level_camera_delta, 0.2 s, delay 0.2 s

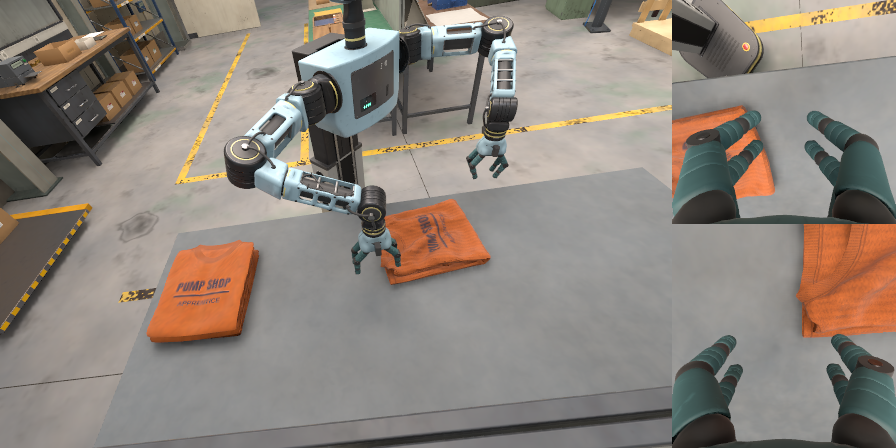R 18 719 541, 0 100 0, 99 0 13, 99, tips 18 -58 131, 19 58 131, -19 58 132, -19 -56 131. L 410 697 863, -3 100 0, 100 3 -6, 47, tips 19 32 131, 19 -32 131, -19 -32 131, -19 32 131. Base. Camera 1635, -10 71 70, 99 13 0

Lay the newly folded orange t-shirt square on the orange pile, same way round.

R546481516500500503487t500508500i500493500m500494500r500507500 L478494489499495503498t500499500i500500500m500500500r500500500 B500500500
